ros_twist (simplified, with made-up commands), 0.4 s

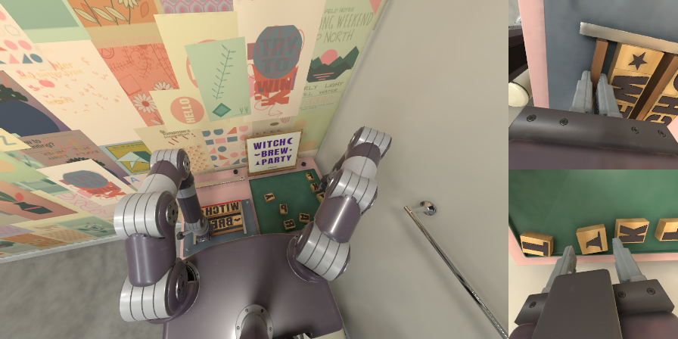R 360 -479 69, 1 0 -100, 99 16 1, 58. L 274 164 29, 0 0 -100, 100 1 0, 11. Base. Head -12 54. Camera 14 -17 897, 57 -12 -81, -20 -98 0

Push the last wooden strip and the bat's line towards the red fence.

right_twist: {linear: {x: 0.000, y: 0.000, z: 0.000}, angular: {x: 0.00, y: 0.00, z: 0.00}}
right_gripper: {position: 0.058}
left_twist: {linear: {x: -0.004, y: -0.005, z: 0.030}, angular: {x: 0.01, y: 0.00, z: 0.00}}
left_gripper: {position: 0.026}
cmd_vel: {linear: {x: 0.000, y: 0.000}, angular: {z: 0.000}}
head: {pan: 0.00, tilt: 0.00}
